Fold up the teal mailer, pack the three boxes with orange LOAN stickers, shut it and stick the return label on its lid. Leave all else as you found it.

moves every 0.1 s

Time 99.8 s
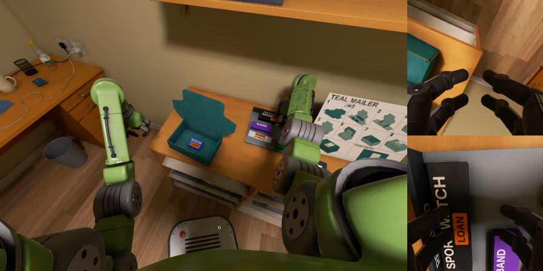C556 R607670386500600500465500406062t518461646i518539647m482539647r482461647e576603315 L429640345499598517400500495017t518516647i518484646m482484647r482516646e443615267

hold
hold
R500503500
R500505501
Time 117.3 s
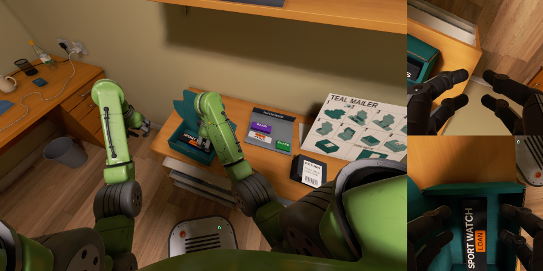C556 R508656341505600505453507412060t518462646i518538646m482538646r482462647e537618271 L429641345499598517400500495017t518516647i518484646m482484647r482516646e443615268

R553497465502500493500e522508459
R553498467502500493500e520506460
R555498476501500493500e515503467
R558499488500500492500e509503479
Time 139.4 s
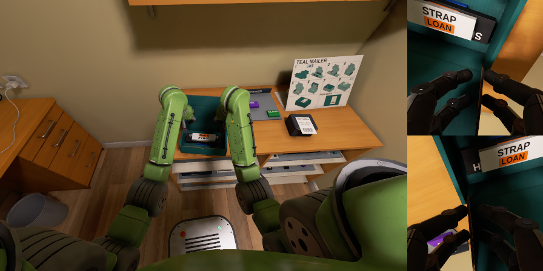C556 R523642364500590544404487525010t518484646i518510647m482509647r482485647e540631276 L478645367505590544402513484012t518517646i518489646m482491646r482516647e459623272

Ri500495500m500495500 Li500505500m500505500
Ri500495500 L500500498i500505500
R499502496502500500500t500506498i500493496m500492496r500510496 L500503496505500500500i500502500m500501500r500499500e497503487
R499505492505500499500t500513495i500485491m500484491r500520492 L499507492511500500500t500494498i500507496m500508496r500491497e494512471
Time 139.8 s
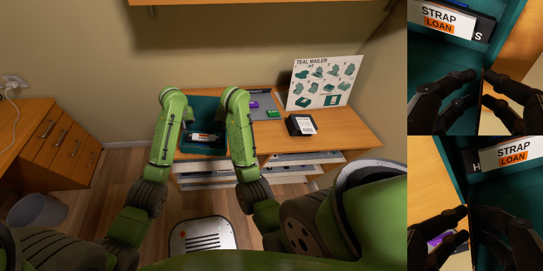C556 R523643364500589545404487525004t518484646i518504646m482504646r482485647e540631275 L478645366505589546402514484007t518517646i518494646m482496646r482516647e459624270

R499508487508500499500t500518492i500479486m500478485r500527487 L499510488517500499500t500487495i500515491m500516491r500481492
R498511484511500500500i500482489m500479487r500524488e507517467 L499513486522501498500t500482492i500522486m500523485r500474487e495517475
R499514484512500499500 L499516486525501499500i500518489r500477488
R499517484512499498500t500514493i500482489m500480488r500522489 L498519486528502500500t500487494m500521487
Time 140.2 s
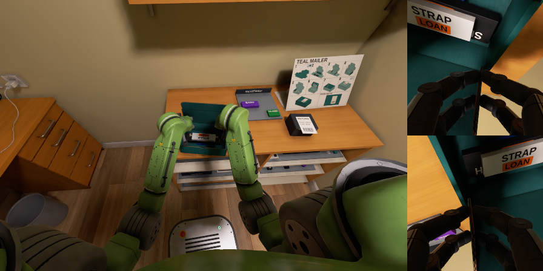C556 R523646359501582558404485523000t518488645i518502644m482502644r482489645e543638262 L478649363506572570402519489000t518512645i518499643m482498645r482512645e454633250

R501519486512497496500m500481489r500521490 L496521488528504503500i500517490r500478489
R504520488511494494500 L494522491526505506500
R506519490509492492500 L493521494523505508500
R507517493507491491500 L493519496521505509500
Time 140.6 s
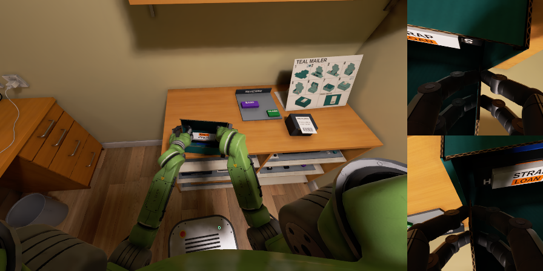C556 R525653354503570572401490513000t518488645i518502644m482503644r482490644e549643246 L475656360507542590401512502000t518512644i518499643m482498645r482511645e448642231

R506512496504494494500r500519492 L495513498514504506500
Li500516491m500523485
hold
L498505500501499500500
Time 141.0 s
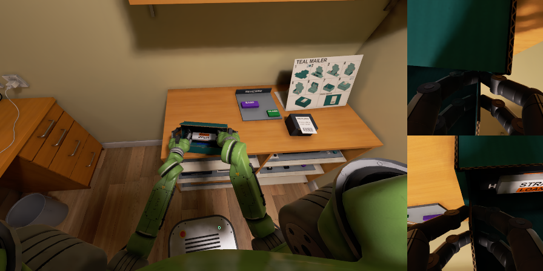C556 R526654353502565576400495507000t518488645i518502644m482504644r482491644e552644241 L475658359509531595400506507000t518511644i518498643m482497645r482511645e447643226

hold
Lt501489496i500518491m500524485
R500500500500500500500
hold
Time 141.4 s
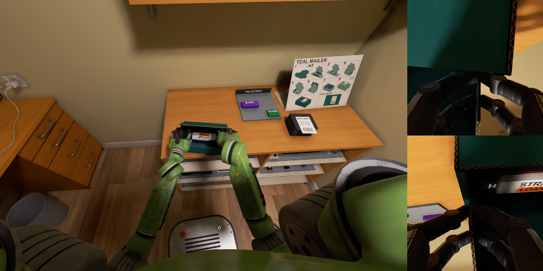C556 R525654353502565576400496506000t518488645i518502644m482503644r482490644e552644240 L475658359508531595400506507000t518511644i518498643m482497645r482511645e447643226

Rm500478487r500518492
hold
R500500500500500500500t501515492m500479488
hold
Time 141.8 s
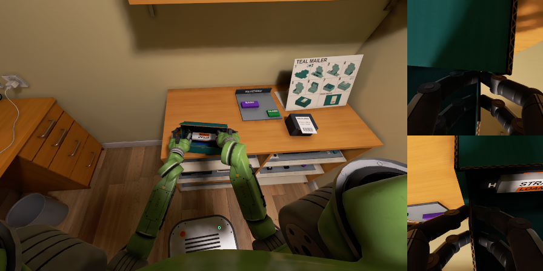C556 R525654353502564577400496506000t518488645i518502644m482503644r482490644e552644240 L475658359508531595400506507000t518511644i518498643m482498645r482511645e447643226

Lt501490496m500524483
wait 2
Rt500508496i500489494m500488494r500510496
Rt500501500i500499500m500499500r500501500
Rt500499500i500501500m500501500r500499500
Rt500499500i500501500m500501500r500499500
Rt500498500i500502500m500501500r500498500
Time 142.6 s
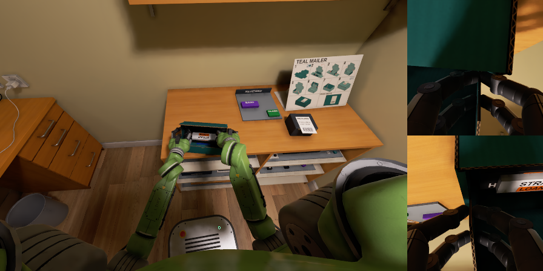C556 R525654353502564577400495506001t519486646i518504645m482505645r482489645e552644240 L474658359508531595400506507000t518511644i518499643m482498645r482511645e447643226

Rt500497500m500502500r500498500
Rt500493500i500512500m500511500r500493500
Rt500495500i500514501m500515501r500493501
Rm500512501
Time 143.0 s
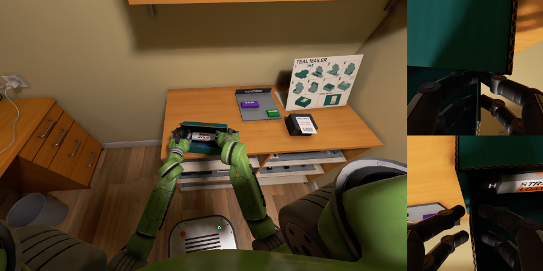C556 R525654353502564577400495506018t519480646i518514645m482516645r482483645e552644240 L474658359508531595400505507000t518511644i518499643m482498645r482511645e447643226

Rt500500501i500508502 Lt501490497i499517491m499525483r499478488
Rm500502501r500498501
hold
R499495494497500500500i500501500
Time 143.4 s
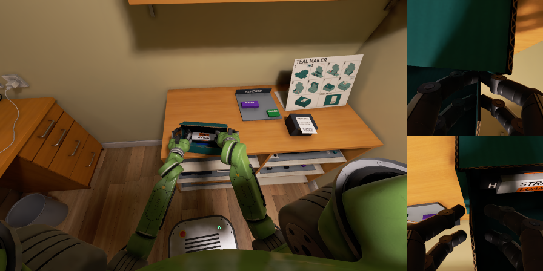C556 R525654353502565576400495506023t519480647i518519647m482520646r482480646e552644240 L474658359508531595400505507000t518511644i518498643m482498645r482511645e447643226

R500485481496500500500
R502476471498497495500
R502469468499489485500
R502466469499482477500
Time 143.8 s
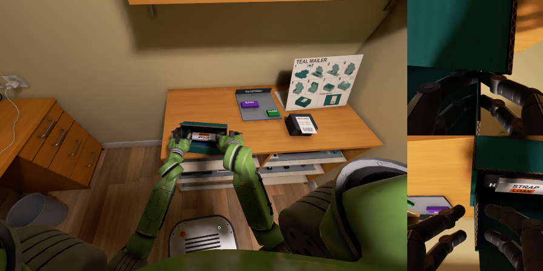C556 R526643341503567575401510495023t519480647i518520647m482520647r482480646e555641236 L474658359508531595400505507000t518511644i518498643m482498645r482511645e447643226

R503466471499479472500
R502468474500477470500 Lt501491497i499517491m499526482r499478488
R500469477500477470500e512490499
R490471483499477470500e505496512
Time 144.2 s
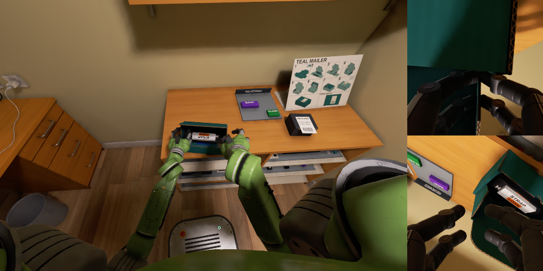C556 R527631331506564576417546468023t519480647i518520647m482520647r482480646e560635233 L474658359508531595400505507000t518512644i518498643m482498645r482511645e447643226

R473476493499478471500e493497528 Le500500499
R458482504499479472500
R448486512499480474500
R443488515499480475500 Li499517491m499526482r499478488
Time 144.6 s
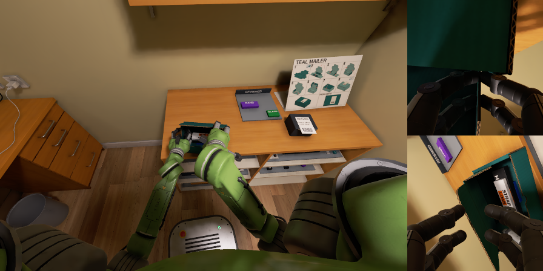C556 R508622331508562578462574445023t519480647i518520647m482520647r482480646e553633246 L474659359508531595400505507000t518512644i518498643m482498645r482511645e447644226

R442489516500481476500 Li499517491m499526482r499478488
R450495518500484481500 Li499517491m499526482r499478488
R466507522500489488500 L498505501i499517491m499526482r499478488
R481517524500494494500 Li499517491m499526482r499478488
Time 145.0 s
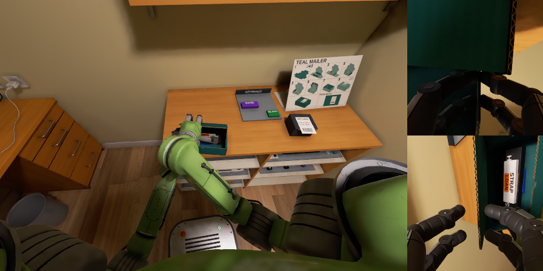C556 R490622339508560579494580440023t519480647i518520647m482520647r482480646e539629256 L475659359508531595400506507000t518511644i518498643m482498645r482511645e447644226

R490522524 Li499517491m499526482r499478488
R496520520 Li499517491m499526482r498478488
R499511511500499501500 Li498517491m499526481r498478487
Li498517491m499526481r498478487
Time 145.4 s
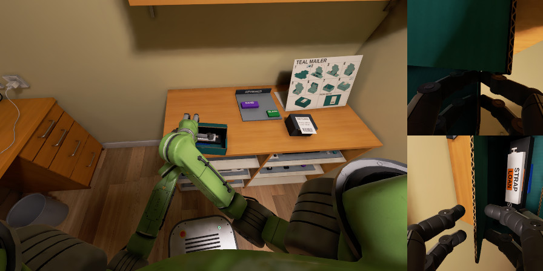C556 R488628346508560580495580440023t519480647i518520647m482520647r482480646e536631258 L474659359508531595400505507000t518511644i518498643m482498645r482511645e447644226

Li498517491m499526481r498478488
R501501500 Li498517491m498526481r498478487
Li498517491m498526481r498478487
Lt502492497i498517491m498526481r498478487
Li498517491m498526481r498478487
Li498517491m498526481r498477487
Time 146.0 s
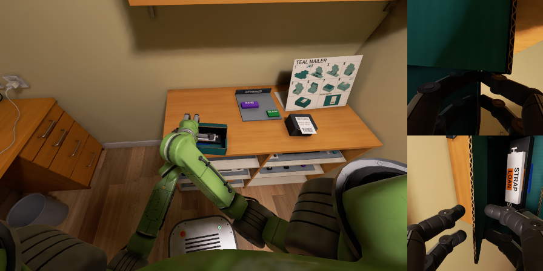C556 R488628346507560580495580440023t519480647i518520647m482520647r482480646e536631258 L474658359508531595400505507000t518512644i518499643m482498645r482511645e447644226

Li498517491m498526481r498477487
Li498517491m498526481r498477487
Li498517492m498526481r498477488
L500500500500500500500t501492498i498517492m498526481r498477488
Li498517492m498527481r498477488
Li498516491m498526481r498477487
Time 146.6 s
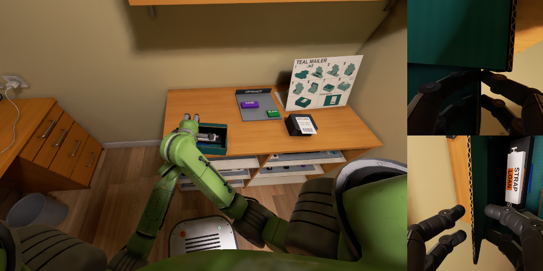C556 R488628346507560580495580440023t519480647i518520647m482520647r482480646e537631258 L475658358508532594400505507000t518512645i518499643m482498645r482512646e447644226

R501500499 Lt501491497i498516491m498526481r498477487
Li498516491m498526482r498477487
L500499499500500500500i498516492m498526482r498476487
Li498516492m498526482r498476487
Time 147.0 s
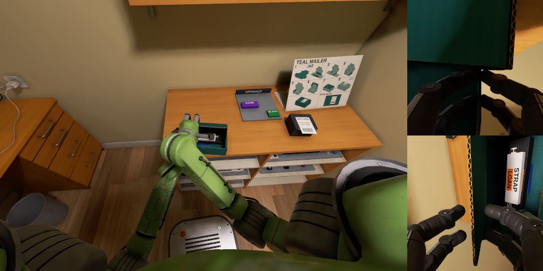C556 R488629346507560580495580440023t519480647i518520647m482520647r482480646e537632258 L475658358508533594400505507000t519512645i518499643m482499645r482512646e447643226

Li498516492m498525482r498476487
L500501500i498516492m498525482r498476487
Rt500503500i500498500m500498500r500502500 Lt501493497i498513493m499521486r498481490
Rt500505500i500495500m500495500r500504500 Lt500497499i499505498m499509496r499492497
Rt500505500 Lt500501500i500499500m500499500r500501500
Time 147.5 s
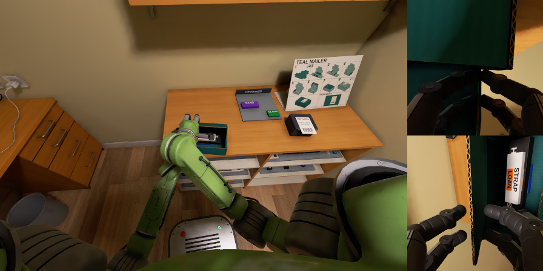C556 R488629346507560580495580440019t519483647i518518647m482519647r482481646e537632258 L475658358508533594400505507000t519513645i518499643m482498645r482512646e447643226

Rt500505500i500495500m500495500r500504500 Lt500501500m500499500
Rt500505500i500495500m500495500r500504500 Lt500502500i500498500m500498500r500501500
Rt500505500i500495500m500495500r500504500 Lt500502500i500498500m500498499r500502499
Rt500505500i500495500m500495500r500504500 Lt500502500i500498500m500498499
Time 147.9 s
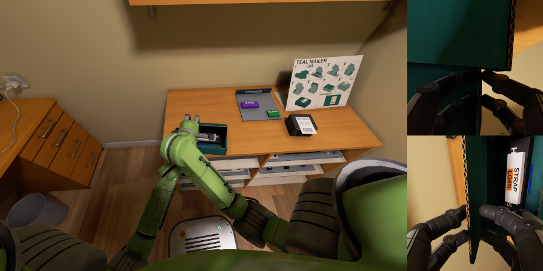C556 R488629346507560580495580440008t519489647i518513647m482513647r482486646e537632258 L475658358508533594400505507003t518515645i518497644m482496645r482514646e447644226

Rt500500499i500495500m500495500r500504500 Lt500502500
Ri500495500m500495500r500504500 Lm500499500
Rt500498500i500495500m500495500r500505500 Lr500499500
Ri500496500m500495500r500505500
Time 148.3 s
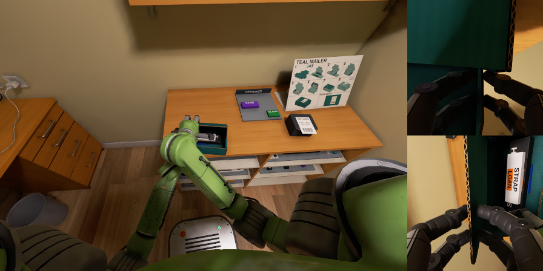C556 R488629346507560580495580440002t519488647i518507647m482507647r482490647e537632258 L475658358508533594400505507006t518517645i518495644m482495645r482515645e447644226

Rt500504498i500494497m500494497r500506497
Rt500515493i500480488m500480488r500521489 Lt501500500
Rt500524486i500468477m500468477r500533477
Rt500525485i500466474m500465474r500537474
Ri500467476m500467476r500536475
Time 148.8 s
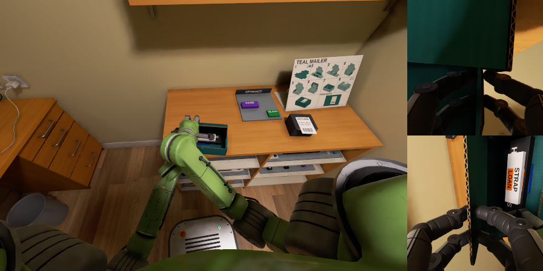C556 R488629346507560579495580440000t519491645i518504645m482504645r482492646e537632257 L475658358508532594400505507006t519517645i518495644m482494645r482515645e447644226

L500500498
L498499486502500500500
L495497472
L486494468497501501500t500499500
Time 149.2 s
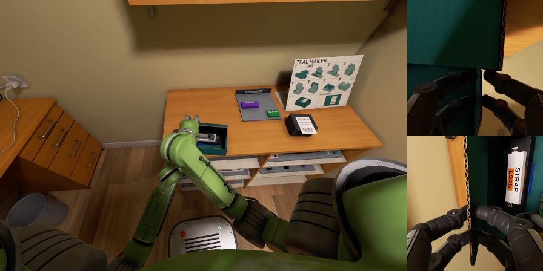C556 R488629346507560579495580440000t519491645i518504645m482504645r482492646e537631257 L474658352508531595400505507006t519517645i518495644m482494645r482515645e445643219

L475492472492502502500i500498500m500498500
L466494484487504503500t499499500i500495501m500498500r500500501
L461496494483506505500t499498500m500507497
L464498502479510507500t500498500m500520493
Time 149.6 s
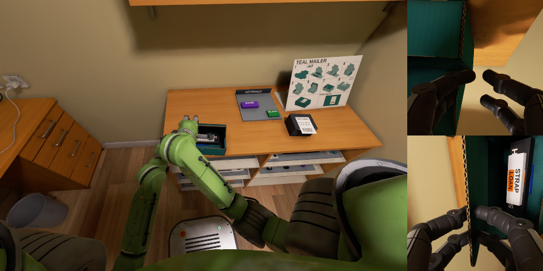C556 R487628345506560580495580440000t518491645i518504645m482504645r482492645e537631258 L462656345512548587401503512008t519516645i518492644m482461652r482515646e449638215

L472498508474516510500t500498500m500537490
L480497511470522512500m500552487
L486498513470525514500m500563484
L489498514473528515500m500569479
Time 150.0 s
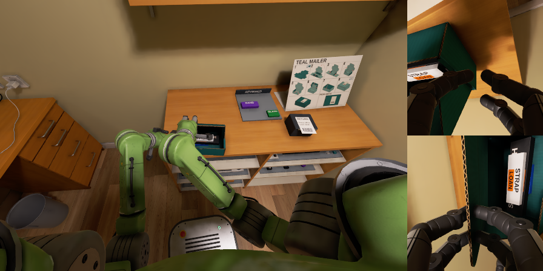C556 R486628345506561579496580440000t518491645i518504645m482505645r482492645e536631258 L457655349525579556409499542008t519514645i518490645m482448650r482515646e449633242

L492500515478531516500m500574474
L495502515484534515500m500574473
Re502502499 L504499516489538511500i500498500m500536484e498470551
L511499514494539510500t500501501i500495501m500484509r500499499
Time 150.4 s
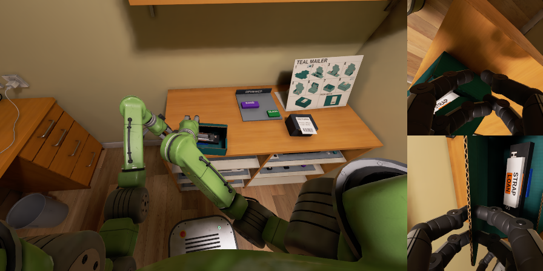C556 R488629345507560579495580440000t518491645i518504645m482504645r482492645e537632257 L457656354527594519442500582008t519514645i518490645m482516630r482519648e447620268

L514501513497539508500t500502501i500495502m500472515
L516504513498539506500i500495502m500472514
L518507512499536505500r500499500
L517511508500528504500m500492503
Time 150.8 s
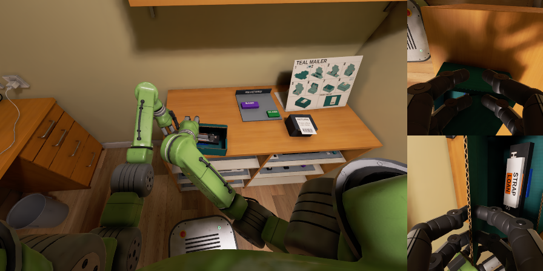C556 R488629345507560579495580440000t519491645i518504645m482504645r482492645e537632257 L463659359523597500496500600015t519516646i518485646m482487646r482516646e449615284

Rr500535477 L514514503501514502500
L509516499501504501500i500499500
L505517498m500499500
L502516498
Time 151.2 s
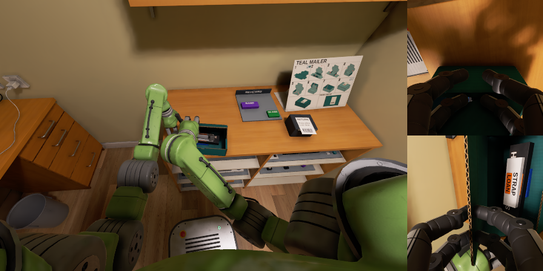C556 R488630345507560579495580440000t519491645i518504645m482504645r482492645e537633258 L467663361521598499510499599016t519516646i518484647m482483646r482515646e451616286

L501516497m500500501r500502501
hold
Lm500501502r500502502
Lm500501503r500503503
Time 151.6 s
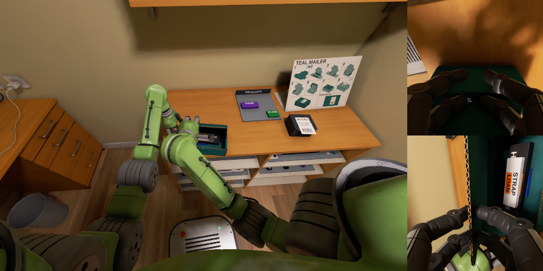C556 R488630346507560579495580440000t519491645i518504645m482504645r482492645e537633258 L467664362522598499510499599017t519516646i518484647m482483645r482515645e451617287

R500500499506499500500
R500503495517498499500
R501507493530498497500 Lm500501503r500504503
R501511492543499496500
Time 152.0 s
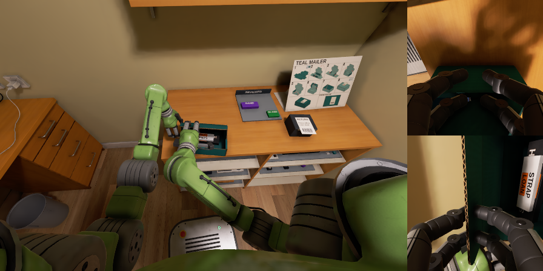C556 R488631345508532594498595468000t519491645i518504645m482504645r482491646e544638253 L467663362523597499510499599017t519516646i518484647m482483645r482515646e451617287

R500513491541499497500 Lm500501503
R498512492523498499500r500537474 Lm500501504r500505503
R498511495 Lm500500504
R499514498 Lr500505503
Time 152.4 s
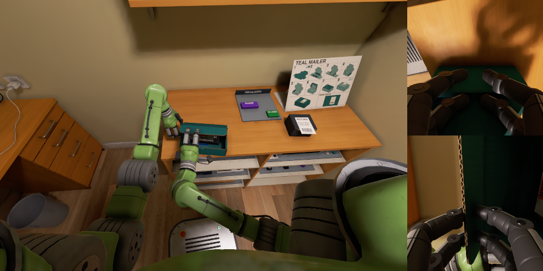C556 R488636342507504600500600496000t518490646i518504644m482504645r482491646e552644249 L466663362522597499510499599017t519516646i518484647m482485646r482516646e451617288

R499514500 Lr500505503
R499510503t500525485i500468478
Lm500497503
Lm500496503
hold
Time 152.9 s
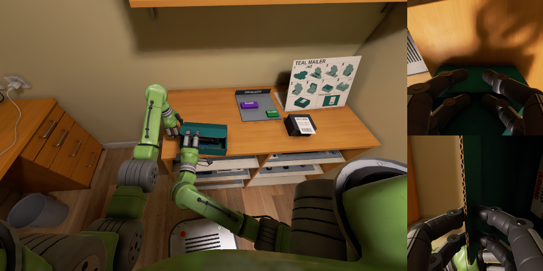C556 R488638342507503600500600497000t519491645i518503644m482503644r482491646e553644249 L466663362522597499510498599017t519516646i518484647m482486647r482517647e451617288

R500508506t500522488i501472483m501472482r501533479 Lm500495502
R500515509t500520489i501475485m501475484r501530481
R500520512t500518490i501478487m501477486r501528483 Lm500494502
R500522515t499517491i501480489m501479488r501527484 Lm500494503
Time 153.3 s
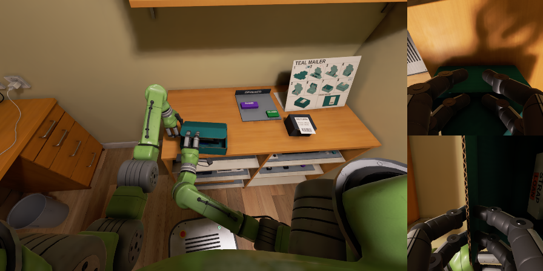C556 R488641343507503600499600498000t519491645i518503644m482503644r482491646e553645249 L466663363522598500510498600017t519516646i518484647m482486646r482517647e451617288

R500520515t500516492i500479488r500525487 Lr500503502
R499513511t500514493r500523488 Lm500493503
Rt500512494r500522489
Rt500512495i500477486m500477486 Lm500493503
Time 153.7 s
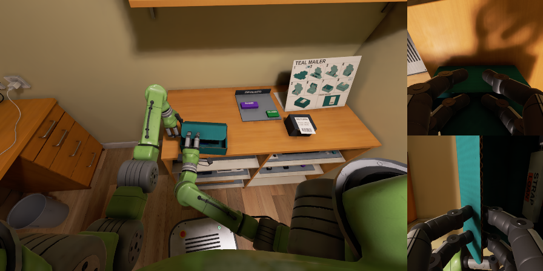C556 R488645345507502600499600498000t519492644i518506646m482506646r482491645e553645249 L466663362522598500510498600017t519516646i518484647m482485646r482517647e451617288

Rr500522490 Lm500492503
R499505504t500507497i500487493m500487493r500512495
R499505502498499499500t500501500i500499500m500499500r500501500
R499506502t500499500i500501500m500501500r500499500 Lm500491503r500504502
R499508504t500499500i500501500m500502500r500498500
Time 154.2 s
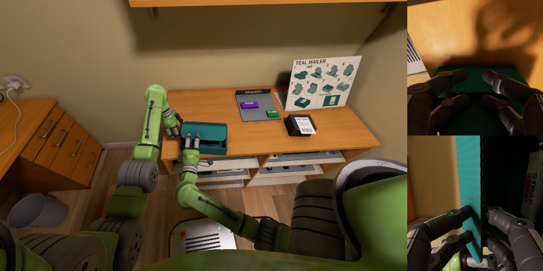C556 R488646344506502600500600498000t519491645i518507647m482506647r482490645e553645248 L467663362522597500510498600017t519516646i518484647m482484646r482516646e451617288

R500510506498500500500t500498500i500502500r500498500
R500510505497500500500t500498500i500502500m500502500r500498500
R499510504495500500500t500491500i500513499m500511499r500492500
R499510503492500501500t500482501i500517500m500517500r500485501 Lm500491504r500505503
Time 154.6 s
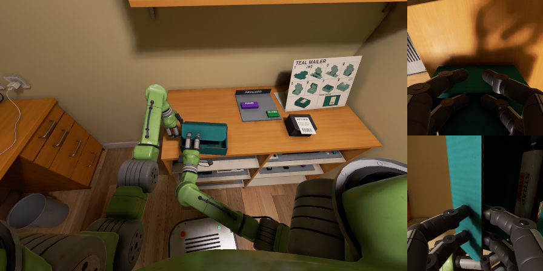C556 R488649345506506600500600494008t519486645i518510647m482510647r482484646e553645248 L467663362522597500510498600017t519516646i518484647m482484646r482516646e451617287

R500509502487500501500t499475501i500521500m500521500r500479500
R500509501481500501500t499477500r500481499 Lr500506503
R500508499476500501500t499483499r500487499
R500506498475500501500t500493500i500498500m500498500
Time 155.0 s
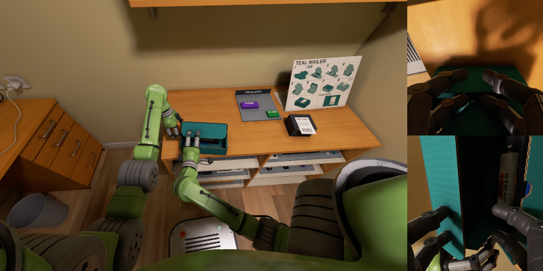C556 R488652344506530595498595470055t518459645i518530647m482530647r482459646e552643249 L467663362522597500510498600017t519516646i518484647m482484646r482516646e451617287

R499504494478500501500t500509500i500488498m500488498r500513500 Lm500491505
R498500484484500501500t500514500i500491498m500492498r500518500 Lm500490505
R498494476488500501500t500514500i500493498m500494498r500519499 Lr500507503
R498486471486500501500t500509499i500497498m500497498r500515498
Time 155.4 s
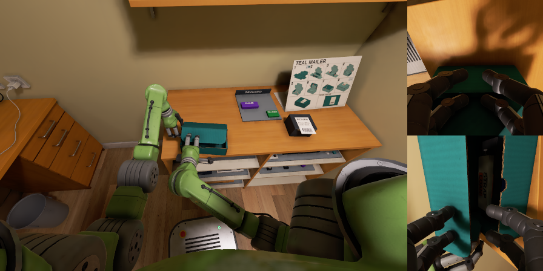C556 R488652338505550587497587451038t518467646i518521645m482521645r482465646e551641249 L467663362522597500510498600017t519516646i518484647m482484646r482516646e451617287

R498477474481501501500t500506499i500492498m500492498r500511498
R498466485474501501500t500502500i500496500m500495500r500504500
R499463503469500501500t500496502i500512503m500512503r500494503 Lm500489505
R499467526466500502500r500492502
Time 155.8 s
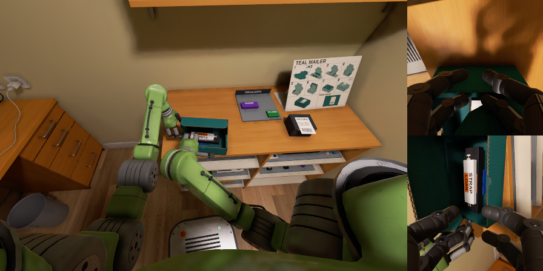C556 R487641329505574568496568427027t518473645i518516644m482516644r482477645e540631256 L467663362522597499510498600017t519516646i518484647m482484646r482516646e451617287

R501475533471500503500 Lr500507503
R502487519485499502500 Lm500488505
R501497505r500499500 Lm500488505
hold
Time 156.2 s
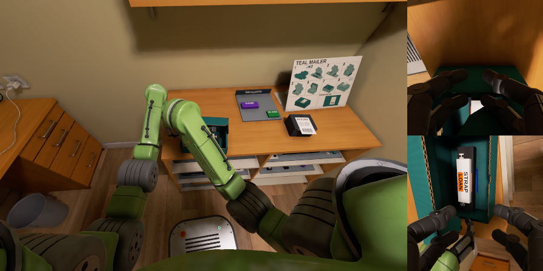C556 R488633337503592540495540409045t518469647i518530647m482530647r482470646e531619267 L467663362523597499510499599017t519516646i518484647m482484646r482516646e451616287

L501516497499499502500r500508504
Lr500508504
R500500499501501500500t500497500i500504500m500504500r500496500 Lm500488505r500509504
R500495492503501500500t500491500i500510500m500509500r500491500 Lm500488505
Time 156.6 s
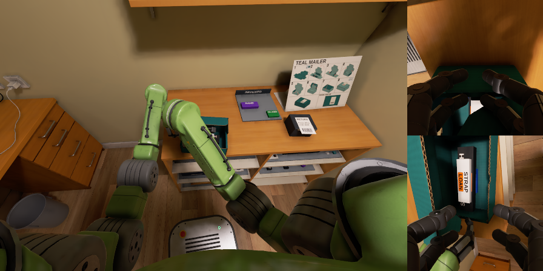C556 R488633336503591541495541409046t518468647i518531647m482531647r482469646e531619266 L467663362523597499510498600017t519516646i518484647m482484646r482515647e451617287

R500488488505500500500t500486500i500515500m500515500r500486500
R500480494507499500500t500483500i500518500m500518500r500483500 Lr500510503
R500474505507500500500t500483500i500518500m500518500r500482500e494498503 Lr500511503
R501475521e486495515
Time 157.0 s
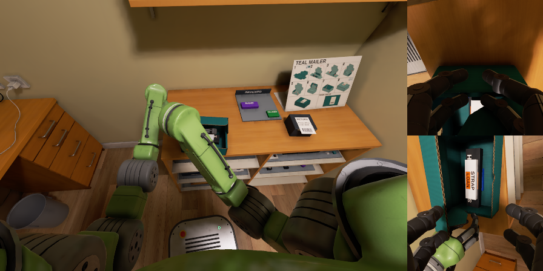C556 R488624334503587550495550413083t518450647i518549647m482549647r482452647e531618265 L467663362522597499510498600017t519516646i518484647m482484647r482515647e451616288

R502478534 Lm500487505
R503483541498500500500
R503489542496500500500 Lr500511503
R503496540494500501500 Lm500486505
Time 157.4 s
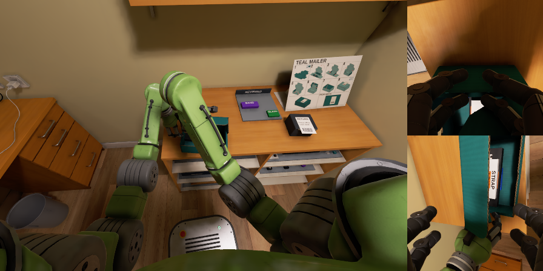C556 R488616347503588548495548413095t518444647i518556647m482555647r482445647e525611277 L467662362523597499510498600017t519516646i518484647m482484646r482516647e451616287

R503503536494500501500
R503510528494500501500e497493521
R502516519493499501500e500494514 Le502507496
R500519506492499501500
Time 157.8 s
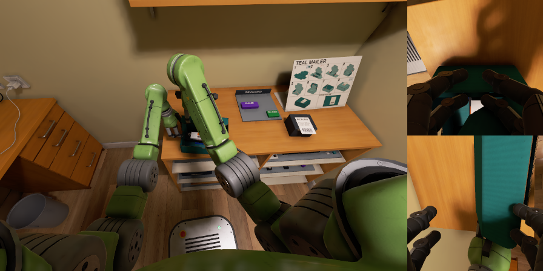C556 R489620361502593538494538408095t518444647i518556647m482555647r482444647e523607286 L467663362523597499510499600017t519516646i518484647m482484646r482516646e451617287

R500519496492500501500 Lr500512503
R499519493492500501500 Lm500486504
R499519493491500501500i500501499
R500520493490500501500 Lm500485505
